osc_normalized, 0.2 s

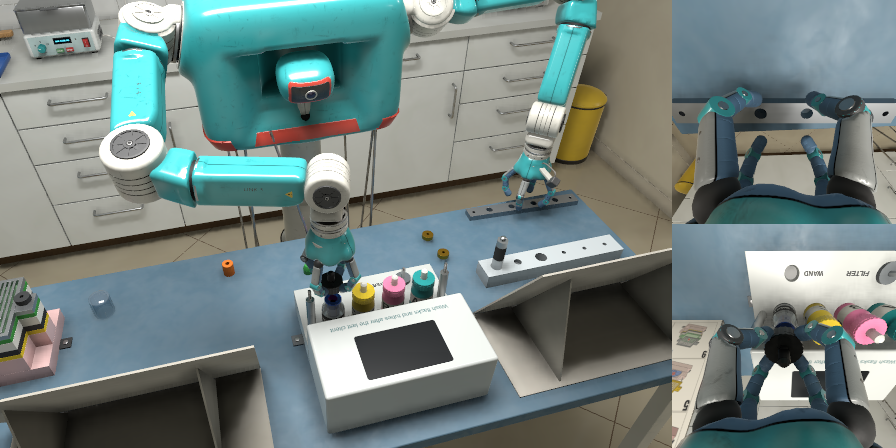R 445 -34 159, 0 0 -100, 71 70 0, 33, tips 0 -24 121, 24 0 121, 0 23 121, -23 0 121. L 188 512 38, 0 0 -100, 67 -74 0, 65, tips 0 39 123, 39 0 123, 0 -39 123, -39 0 123. Base. Camera 1069 -171 838, -74 18 -65, 25 97 -2

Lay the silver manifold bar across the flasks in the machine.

[0.004, 0.001, -0.084, 0.000, 0.000, 0.000, 0.70, 0.000, 0.000, 0.000, 0.000, 0.000, 0.000, 0.000, 0.000, 0.000, 0.000, 0.000, 0.000, 0.000, 0.000, 0.000, 0.000, 0.000, 0.000, -0.03, 0.000, 0.000, 0.000, 0.000, 0.000, 0.000, 0.000, 0.000, 0.000, 0.000, 0.000, 0.000, 0.000, 0.000, 0.000]
